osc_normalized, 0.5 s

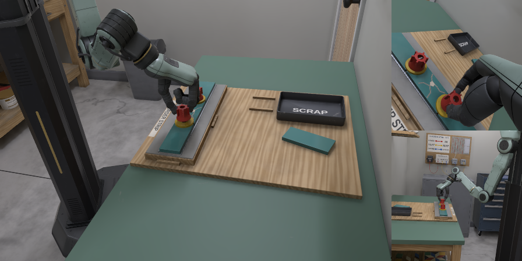R 358 -388 92, 0 0 -100, 100 -4 0, 9, tips 20 36 148, 22 76 149, 8 53 86, -13 48 77. Camera 328 -1161 555, 6 82 -57, 99 -13 -7

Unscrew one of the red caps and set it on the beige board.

[0.000, -0.001, 0.048, 0.000, 0.000, 0.000, 1.00, 0.001, 0.002, 0.000, -0.003, -0.005, -0.002, 0.001, 0.001, -0.043, 0.000, 0.007, -0.027]
